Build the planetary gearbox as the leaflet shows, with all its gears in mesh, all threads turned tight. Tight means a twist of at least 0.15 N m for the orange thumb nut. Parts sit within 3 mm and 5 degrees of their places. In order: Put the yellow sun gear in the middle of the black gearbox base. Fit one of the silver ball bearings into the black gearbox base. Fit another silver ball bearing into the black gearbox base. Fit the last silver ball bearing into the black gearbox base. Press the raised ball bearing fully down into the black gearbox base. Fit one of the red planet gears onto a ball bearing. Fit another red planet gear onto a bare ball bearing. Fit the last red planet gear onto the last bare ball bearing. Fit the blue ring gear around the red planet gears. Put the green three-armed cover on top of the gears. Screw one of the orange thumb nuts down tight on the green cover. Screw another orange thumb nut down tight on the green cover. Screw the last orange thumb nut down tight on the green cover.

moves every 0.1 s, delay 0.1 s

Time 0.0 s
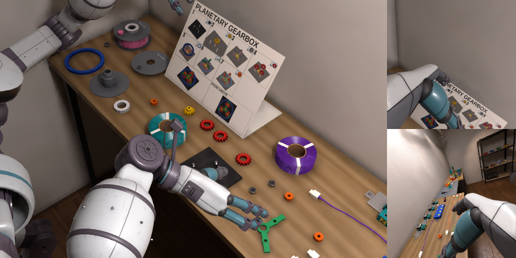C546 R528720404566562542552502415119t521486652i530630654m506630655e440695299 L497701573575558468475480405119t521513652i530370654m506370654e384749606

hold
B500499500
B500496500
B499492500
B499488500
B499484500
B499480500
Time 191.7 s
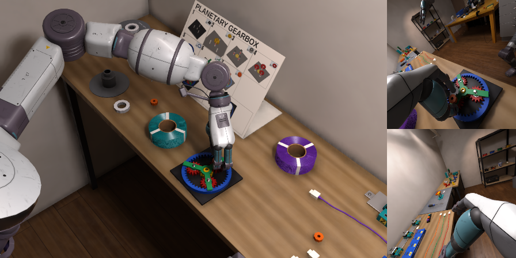C546 R555720328566562542553502415119t521486652i530630654m506630655e467696222 L520775476499600501465498594031t521468653i534416655m509417654e411699528

L499500499499467498500
L500499499499484498500
L500501500
hold
hold
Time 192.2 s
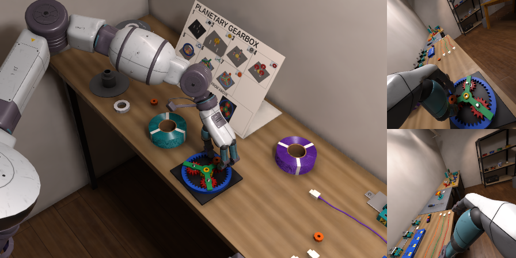C546 R555720328566562542553502415119t521486652i530630654m506630655e467696222 L520775476500600500432500573031t521468653i534416655m509417654e400693530

hold
L499500500500504500500t500498500i500502500m500502500e501508502
L499501501500508500500t500496500i500505500m500504500e503518504
L500502502500510500500m500505500e504524505
L501501502500510500500t500496500i500505500m500505500e506520503
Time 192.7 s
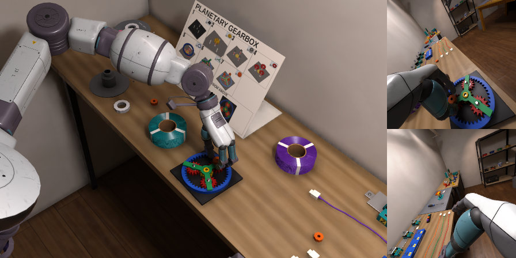C546 R555720328566562542553502415119t521486652i530630654m506630655e467696222 L520775476500600500438500578026t521465653i534419655m509419654e400696531

L500500501500509500500t500497500i500505500m500505500
L500499499500511500500t500497500i500501500
L500500500501524500500t500497500m501500500
L500501500501539501500t500499500i499503499m500501499
L501501500500549501500t501493498i499506498m500504498e547512483
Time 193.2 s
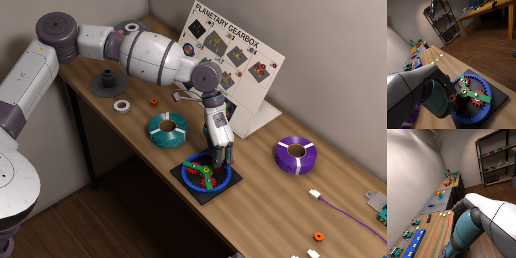C546 R555719328566562542553502415119t521486652i530630654m506630655e467696222 L520775477501600501464500593019t521462653i534422655m509423655e405704531

L501500499500553501500t501487496i498509498m499508497
L501500499501555501500t502485495i498510497m499508497e553504473
L501500499501555501500m500508497e552502470
L501500499502555501500e548493468
L500500499502555501500t501485496e542489468
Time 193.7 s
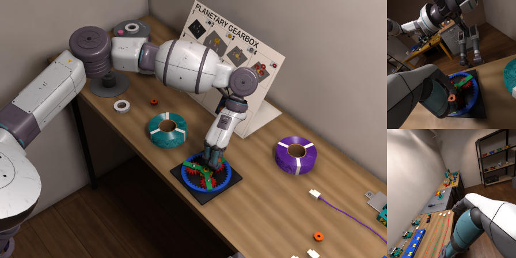C546 R555720328566562542552502415119t521486652i530630654m506630655e468696222 L520775477501600499556500583015t521460652i533424654m509425654e429709521

L500499499502555501500e534488472
L500500499502555501500t501489497i499507498m499505498e526486475
L500500499502555500500t501496499i500502500m500502500e519472476
L499499499502552500500t501500500i500499500m500501500e511469481
L499497499502534500500m500499500
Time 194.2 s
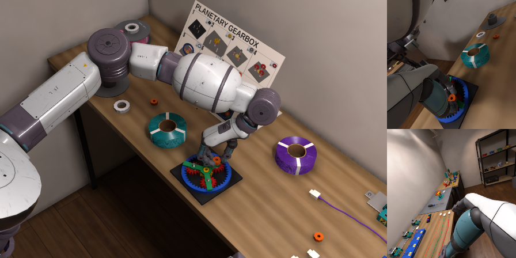C546 R555720328566562542553502415119t521486652i530630654m506630655e468696222 L520775476501600498600499499016t522461653i534424655m509424654e445702508

L499496500502510500500t500500499
L500496502502482500500t499500499i500500499m500498499
L501498502501462500500t499502500i500497500m500497500e495506506
L501500502500451500500t499505500i500494500m500493500e492507510
L500500502500449500500t499505501e483505516
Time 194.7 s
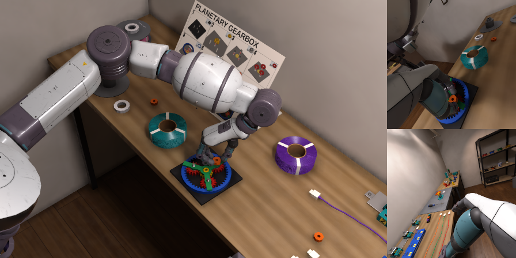C546 R555720328566562542553502415119t521486652i530630654m506630655e467696222 L520774476500600501599500514021t522463652i534421654m509422654e445699506

L500500502500449500500i500496500e478505520
L500499502499449499500e471502524
L499500501499449499500t500501500
L499500501499449499500
L499501502499449499500
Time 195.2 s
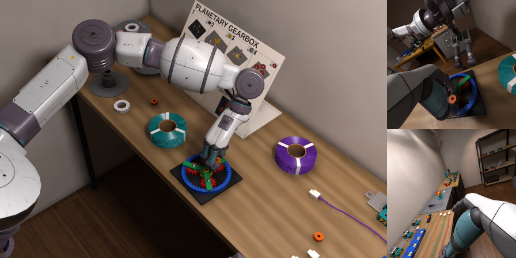C546 R555720328566562542553502415119t521486652i530630654m506630655e467696222 L520774476500600502550499586030t521467653i534416654m509417654e433700516

L499501502499449499500
L499500501498449499500
L499500500498449499500e451492520
L499501500499452498500e457482513
L499501499499455498500
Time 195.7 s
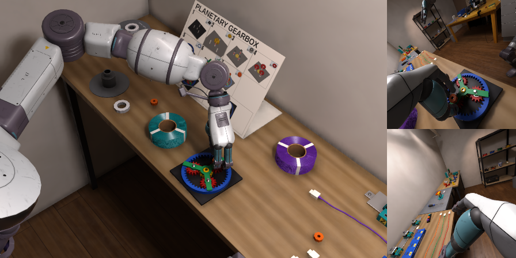C546 R555720328566562542553502415119t521486652i530630654m506630655e467696222 L520775477498600501463498593031t521468653i534416654m509417654e410700528

L499499499499468498500
L499500499499485499500
hold
L501501500
hold
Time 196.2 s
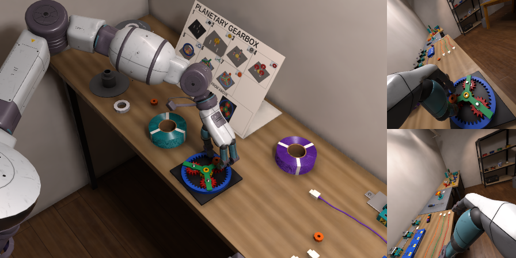C546 R555720328566562542553502415119t521486652i530630654m506630655e467696222 L520775477499600500432499573031t521468653i534416654m509417654e400694530

L500499500500500499500
L500500500t500498500i500501500m500501500
L500501500t500495500i500504500m500504500
L500502499
Lt500496500i500504500m500504500e499506502
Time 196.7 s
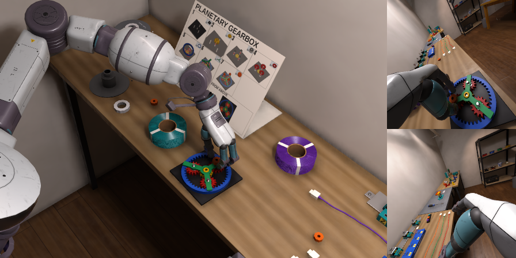C546 R555720328566562542553502415119t521486652i530630654m506630655e467696222 L520775477500600500432500574026t521465653i534418654m509419654e400694530

L500501500500501499500t500496500i500504500m500504500
L500500501500504499500i500504500e501512503
L500500500500510500500t500500499i500499500m500499500e504516503
L500501500500522500500t501495498i499502499m500501499
L501501501500533500500t501491498i499503499m500502499
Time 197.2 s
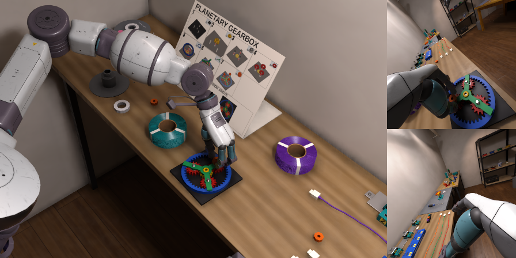C546 R555719328566562542553502415119t521486652i530630654m506630655e467696222 L520775477501600500440500580020t521462653i534422654m509422654e400699532

L502500500500542501500t501490498i499505499m500504499
L502500500501548501500t500490497i499506498m500505498e546514484
L502500499501551501500t500489497i499507498m500506498
L501500499501551501500t500487496i499507498e549507476
L501500499501550501500e549502473
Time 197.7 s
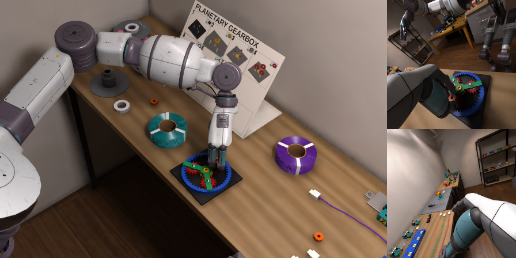C546 R555720328566562542552502415119t521486652i530630654m506630655e467696222 L520775477501600500516500599016t522459652i533422654m509423654e418709527

L501500499501550501500t500486496i499508498m500507498e546496471
L500500499501551501500e542490470
L500500499502551501500
L500500499502550501500e530492475
L500501499502550501500t501489497i499505499m500506498e523481476
